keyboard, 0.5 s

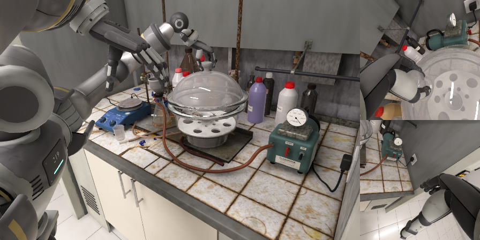R -89 119 397, 0 100 0, 100 0 10, 81, tips 13 -10 103, 18 89 104, 3 90 105, -11 90 102, -24 88 86. L 90 223 901, -1 100 -1, -99 -1 -10, 21, tips 16 -26 103, 19 -59 105, 3 -62 105, -11 -63 102, -24 -59 92. Camera 574, -3 45 89, 100 6 0

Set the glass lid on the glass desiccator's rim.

L> a1 f24 w6 x15
